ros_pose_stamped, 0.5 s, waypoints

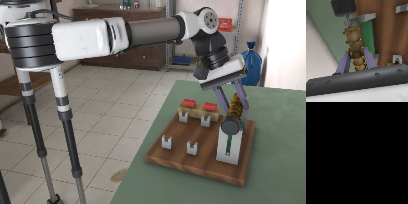R 823 195 138, 45 11 -88, -86 -21 -47, 35. Camera 1025 -415 453, -55 71 -44, 80 60 -2
pose: {position: {x: 0.8227, y: 0.1953, z: 0.1383}, orientation: {x: -0.765, y: 0.598, z: -0.149, w: 0.188}}
gripper: {position: 0.0349}

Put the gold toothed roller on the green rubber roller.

pose: {position: {x: 0.8225, y: 0.1942, z: 0.0941}, orientation: {x: -0.765, y: 0.599, z: -0.147, w: 0.187}}
gripper: {position: 0.0007}
